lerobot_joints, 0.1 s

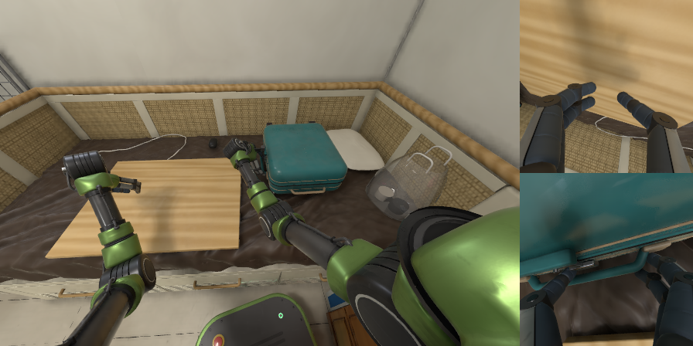R joints -11 43 63 -49 -76 -158, 744 -245 66, -6 -54 -84, -92 36 -16, 91, tips 0 -53 146, 12 63 145, -12 49 147. L joints 12 37 96 -17 -102 -114, 692 338 140, 32 -29 -90, 23 95 -22, 30, tips 0 24 145, 12 -23 146, -12 -23 146. Torso joints 216. Base. Head -18 46. Camera 111 -24 700, 66 -21 -72, -31 -95 0
{"right_j1.pos": -11.2, "right_j2.pos": 42.8, "right_j3.pos": 63.5, "right_j4.pos": -49.0, "right_j5.pos": -75.9, "right_j6.pos": -158.1, "right_grip.pos": 72, "right_thumb_x.pos": 0.0, "right_thumb_y.pos": -52.7, "right_thumb_z.pos": 145.8, "right_index_x.pos": 11.5, "right_index_y.pos": 62.6, "right_index_z.pos": 145.4, "right_middle_x.pos": -11.5, "right_middle_y.pos": 48.5, "right_middle_z.pos": 147.1, "left_j1.pos": 12.4, "left_j2.pos": 36.7, "left_j3.pos": 95.6, "left_j4.pos": -17.5, "left_j5.pos": -102.1, "left_j6.pos": -113.8, "left_grip.pos": 24, "left_thumb_x.pos": 0.0, "left_thumb_y.pos": 24.2, "left_thumb_z.pos": 145.3, "left_index_x.pos": 11.5, "left_index_y.pos": -22.8, "left_index_z.pos": 146.4, "left_middle_x.pos": -11.5, "left_middle_y.pos": -23.3, "left_middle_z.pos": 146.2, "t1.pos": 215.7, "forward.pos": 0.0, "left.pos": 0.0, "turn_left.pos": 0.0, "pan.pos": -17.9, "tilt.pos": 46.0}

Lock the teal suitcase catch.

{"right_j1.pos": -11.1, "right_j2.pos": 42.7, "right_j3.pos": 63.7, "right_j4.pos": -48.8, "right_j5.pos": -75.6, "right_j6.pos": -158.7, "right_grip.pos": 63, "right_thumb_x.pos": 0.0, "right_thumb_y.pos": -54.7, "right_thumb_z.pos": 145.8, "right_index_x.pos": 11.5, "right_index_y.pos": 51.0, "right_index_z.pos": 147.3, "right_middle_x.pos": -11.5, "right_middle_y.pos": 51.6, "right_middle_z.pos": 147.1, "left_j1.pos": 12.4, "left_j2.pos": 36.7, "left_j3.pos": 95.5, "left_j4.pos": -17.5, "left_j5.pos": -102.1, "left_j6.pos": -113.8, "left_grip.pos": 24, "left_thumb_x.pos": 0.0, "left_thumb_y.pos": 24.8, "left_thumb_z.pos": 145.1, "left_index_x.pos": 11.5, "left_index_y.pos": -22.6, "left_index_z.pos": 146.4, "left_middle_x.pos": -11.5, "left_middle_y.pos": -23.1, "left_middle_z.pos": 146.2, "t1.pos": 215.8, "forward.pos": 0.1, "left.pos": 0.0, "turn_left.pos": 0.0, "pan.pos": -17.9, "tilt.pos": 46.0}
